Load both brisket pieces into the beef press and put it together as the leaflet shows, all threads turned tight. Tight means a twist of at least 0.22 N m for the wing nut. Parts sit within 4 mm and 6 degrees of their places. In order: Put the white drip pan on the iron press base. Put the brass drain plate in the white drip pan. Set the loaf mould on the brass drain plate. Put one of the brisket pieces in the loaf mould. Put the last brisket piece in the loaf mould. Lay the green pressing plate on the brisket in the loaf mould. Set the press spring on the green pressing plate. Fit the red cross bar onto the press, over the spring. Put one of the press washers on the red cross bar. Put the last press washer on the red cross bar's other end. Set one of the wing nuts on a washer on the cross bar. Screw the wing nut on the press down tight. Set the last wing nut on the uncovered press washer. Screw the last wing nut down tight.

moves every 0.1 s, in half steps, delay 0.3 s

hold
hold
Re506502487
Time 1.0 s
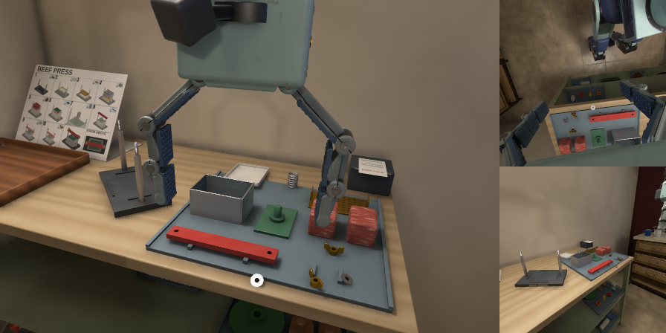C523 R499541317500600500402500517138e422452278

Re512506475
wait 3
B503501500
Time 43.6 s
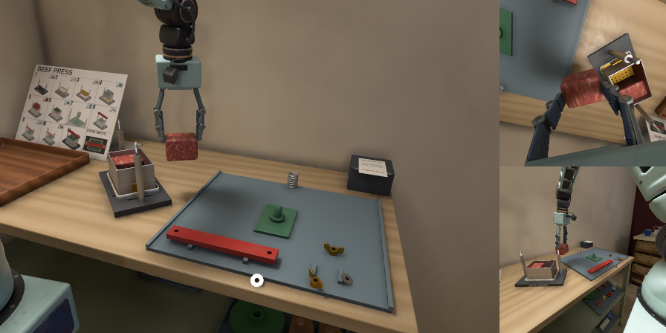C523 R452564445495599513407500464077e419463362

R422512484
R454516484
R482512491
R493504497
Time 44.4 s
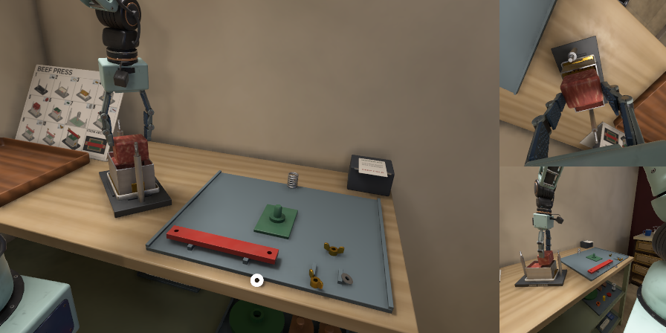C523 R426567443493599512414500448077e411461357

R500510500
R498524502
R498534502
R500536500
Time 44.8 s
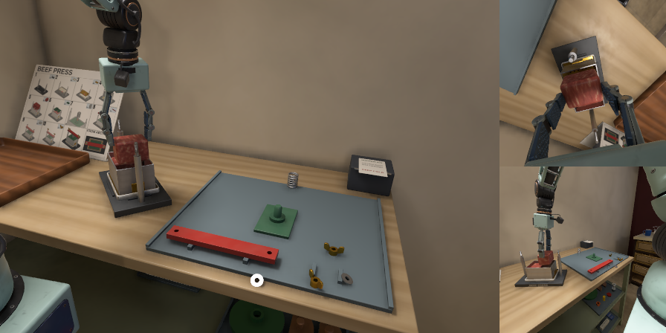C523 R427569443492599512414500448077e412461357

R500536498
R500536498
R500528500
R502516500
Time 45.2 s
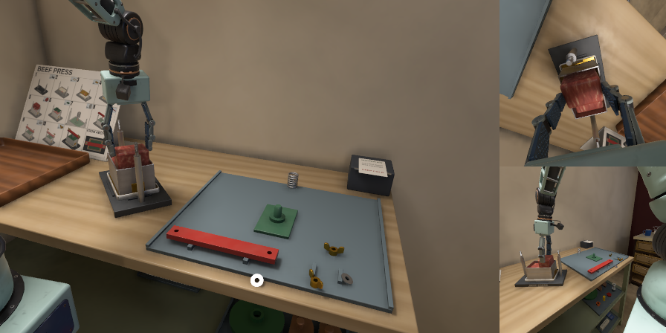C523 R426577443492599512414500448077e411463361

R502506500
R500502500
hold
hold
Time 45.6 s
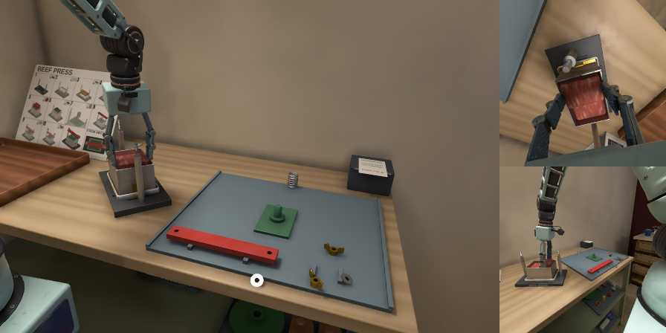C523 R426580443492599512414500448077e411464363

R500500500500500500513
hold
hold
hold
hold
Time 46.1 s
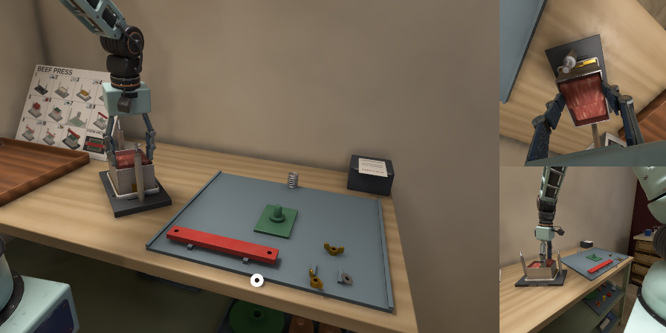C523 R426580443492599512414500448083e411464363

hold
R509484502
R523468504498502500500
R558464506498514498500
R592474503498528498460
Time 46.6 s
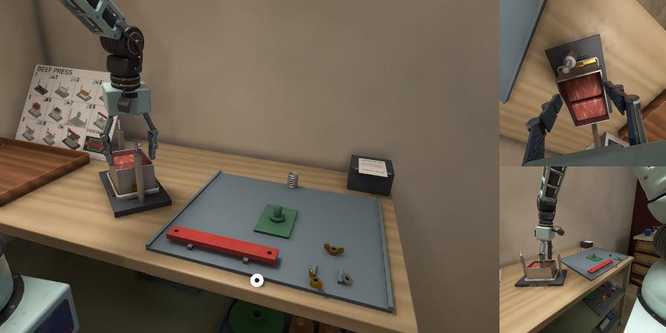C523 R427580443492599512414500448090e412464363

R615490495496542499460
R625502485493552497460e519516527
R625512473493560497500e518518531
R619520464493564497500
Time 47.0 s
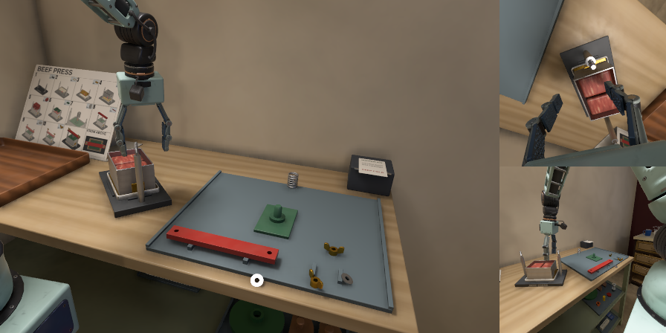C523 R445574443495599511406499466090e416465364

R618524458494566499500
R618526454492564499500
R615526448492558501460
R612526447494550501465
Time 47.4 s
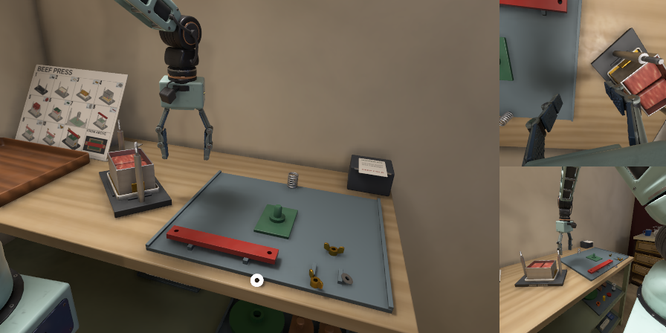C523 R469577437500600507400499507087e422469371

R612522445498536498500e551530521
R610520445498522500500
R607516450498510500500
R598514456
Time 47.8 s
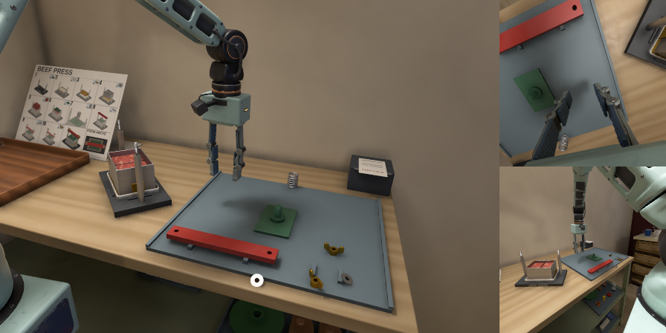C523 R494582426500600501412500547036e433476377

R570512469502500498500
R547510481
R523508492
hold
